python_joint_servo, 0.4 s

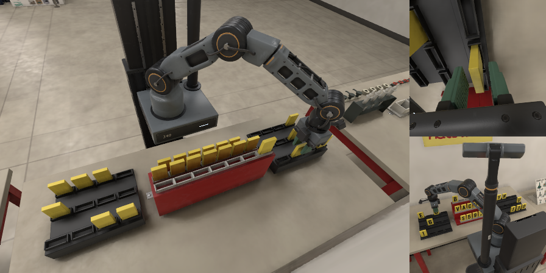R joints -40 44 71 0 64 -48, 492 365 115, 1 0 -100, 100 -3 1, 32. Torso joints 473. Base. Camera 730 -173 658, -57 32 -76, 42 91 6
arm.servo_j([-0.702, 0.776, 1.239, -0.004, 1.123, -0.833])
arm.gripper.move(0.032)
torso.move(0.473)
base.move(0.000, 0.000, 0.000)

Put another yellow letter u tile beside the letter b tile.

arm.servo_j([-0.702, 0.787, 1.245, -0.004, 1.106, -0.833])
arm.gripper.move(0.014)
